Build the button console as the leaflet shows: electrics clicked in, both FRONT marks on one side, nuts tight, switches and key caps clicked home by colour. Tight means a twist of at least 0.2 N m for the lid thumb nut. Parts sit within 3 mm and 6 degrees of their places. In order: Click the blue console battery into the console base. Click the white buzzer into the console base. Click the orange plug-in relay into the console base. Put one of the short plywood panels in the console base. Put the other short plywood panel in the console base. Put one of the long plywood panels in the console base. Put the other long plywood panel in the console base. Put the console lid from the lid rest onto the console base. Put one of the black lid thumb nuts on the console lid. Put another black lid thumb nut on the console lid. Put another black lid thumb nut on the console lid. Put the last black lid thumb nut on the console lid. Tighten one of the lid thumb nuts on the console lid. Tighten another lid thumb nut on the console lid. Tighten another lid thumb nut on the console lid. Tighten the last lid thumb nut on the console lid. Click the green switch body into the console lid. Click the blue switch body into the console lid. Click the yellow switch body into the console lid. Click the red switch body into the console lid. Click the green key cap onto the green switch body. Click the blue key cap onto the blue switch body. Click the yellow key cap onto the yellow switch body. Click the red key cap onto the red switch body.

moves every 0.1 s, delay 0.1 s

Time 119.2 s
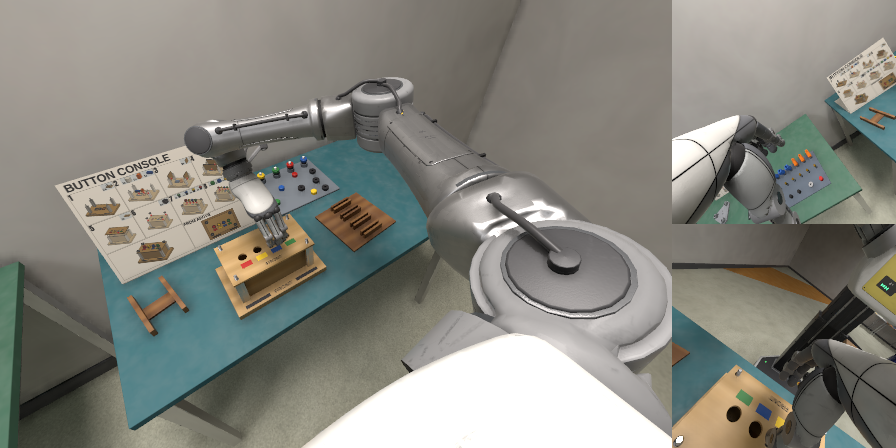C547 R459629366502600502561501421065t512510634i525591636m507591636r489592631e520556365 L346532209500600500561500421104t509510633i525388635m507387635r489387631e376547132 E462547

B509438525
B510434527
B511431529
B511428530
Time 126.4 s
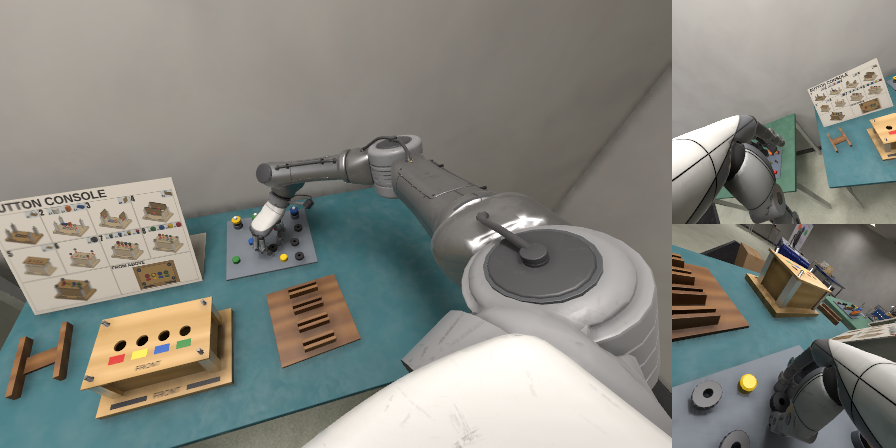C547 R450671384500600500428500430023t515528634i526567635m507568635r489544571e529580361 L346532208500600500561500421104t509510633i525388635m507387635r489387631e376548132 E462547

Ri500498499m500499499
Rt501512497i499496498m500496498r500500498
Rt502520494i498492497m499493496r500500497
Rt502521494i498491497m499491496r500500497
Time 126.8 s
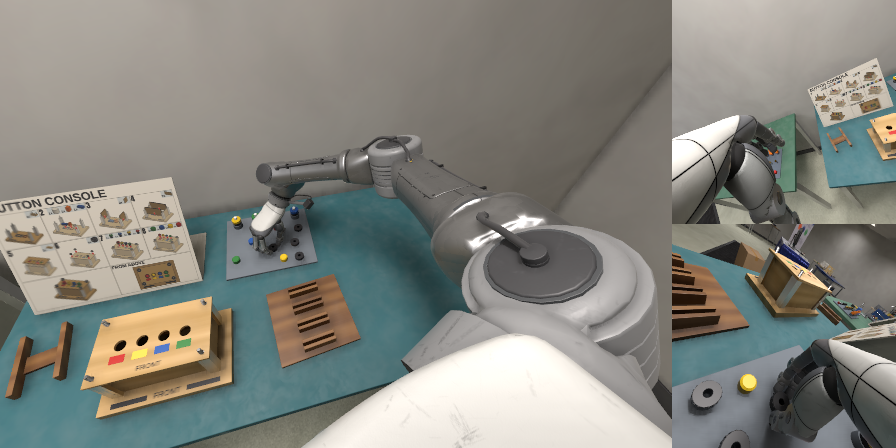C547 R450671384500600500428500430020t515530634i526566635m507567635r489544570e529580361 L346532208500600500561500421104t509510633i525388635m507387635r489387631e376548132 E462547

R501499499t502520494i498488497m499489496r500500497
Rt501519494i498488496r500500497
R501498499t501519494m500490496r500500497
R501491499t501520494r500501497
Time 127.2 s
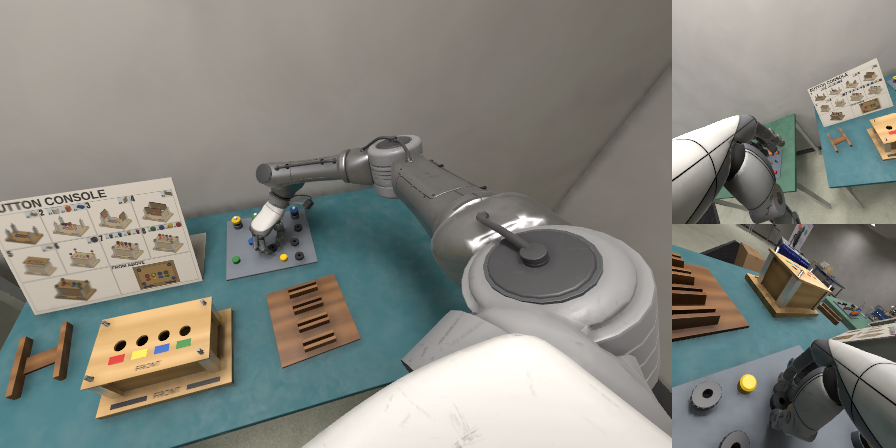C547 R449671384500600500428500430019t515531634i525565635m506565635r489544566e529580361 L346532208500600500561500421104t509510633i525388635m507387635r489387631e376548132 E462547

R499482498500501500500t501520494r500501497
R490475489500503500500t501520494r500501497
R479473477500505500500t501520494r500501497
R468474467500508500500t501520494e493480505
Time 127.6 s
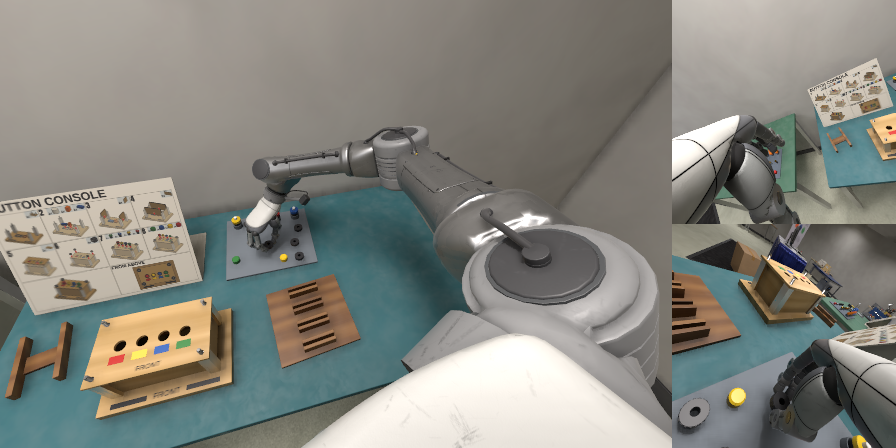C547 R445662379500600501425501433019t515530634i525565635m506565635r489545562e532574363 L346532208500600500561500421104t509510633i525388635m507387635r489387631e376548132 E462547

R461476461500511501500t501520494r500501498e488480504
R457478457499513501500t501520494r500501499e483481502
R456479455499515501500t501520494e477480501
R456481455500516501500t501520494
